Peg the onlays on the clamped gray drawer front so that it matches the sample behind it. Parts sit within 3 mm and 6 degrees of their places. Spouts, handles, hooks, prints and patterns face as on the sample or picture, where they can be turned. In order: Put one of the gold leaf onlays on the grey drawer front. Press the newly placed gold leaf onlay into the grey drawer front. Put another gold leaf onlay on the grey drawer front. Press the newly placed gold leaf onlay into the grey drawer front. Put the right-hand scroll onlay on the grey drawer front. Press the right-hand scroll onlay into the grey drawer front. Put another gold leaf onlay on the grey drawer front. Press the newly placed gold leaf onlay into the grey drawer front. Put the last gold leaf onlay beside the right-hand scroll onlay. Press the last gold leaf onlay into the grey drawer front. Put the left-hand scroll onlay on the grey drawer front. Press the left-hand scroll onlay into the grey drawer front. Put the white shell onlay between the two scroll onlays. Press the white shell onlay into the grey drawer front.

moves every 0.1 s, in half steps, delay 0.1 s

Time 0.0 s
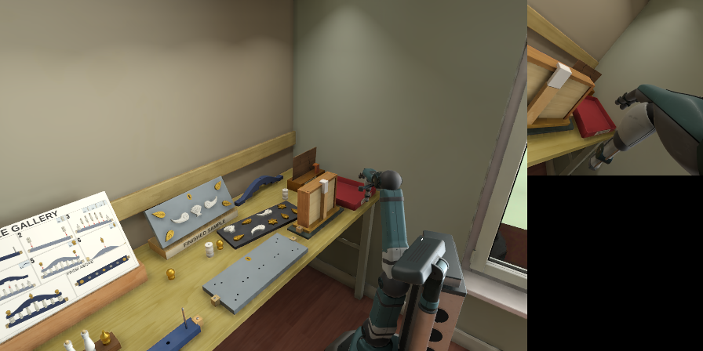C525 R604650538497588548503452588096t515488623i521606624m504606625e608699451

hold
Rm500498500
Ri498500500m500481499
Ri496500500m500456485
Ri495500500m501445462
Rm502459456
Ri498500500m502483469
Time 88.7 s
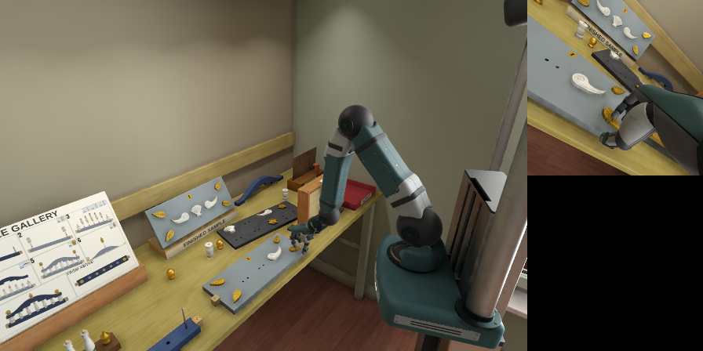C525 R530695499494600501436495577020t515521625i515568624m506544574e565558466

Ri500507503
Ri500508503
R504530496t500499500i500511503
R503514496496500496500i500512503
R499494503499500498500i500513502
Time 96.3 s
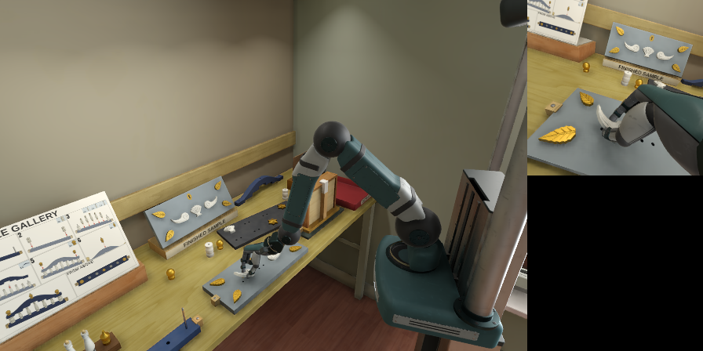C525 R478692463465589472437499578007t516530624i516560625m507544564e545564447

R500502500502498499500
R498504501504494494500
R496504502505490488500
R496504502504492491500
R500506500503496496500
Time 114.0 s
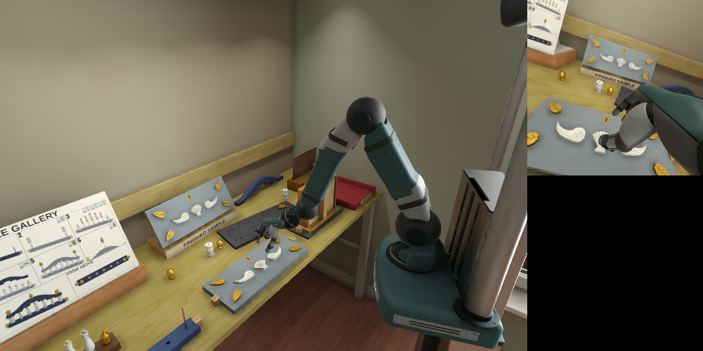C525 R494672476463591482444494582027t515517624i515576625m506543574e566548445

hold
hold
hold
hold
hold
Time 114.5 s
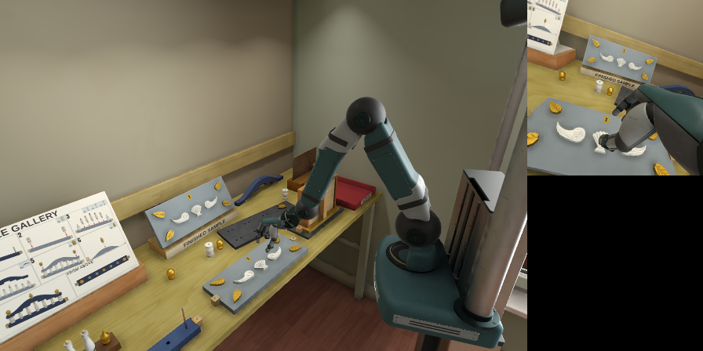C525 R494672476463591482444494582027t515517624i515576625m506543574e566548445

done
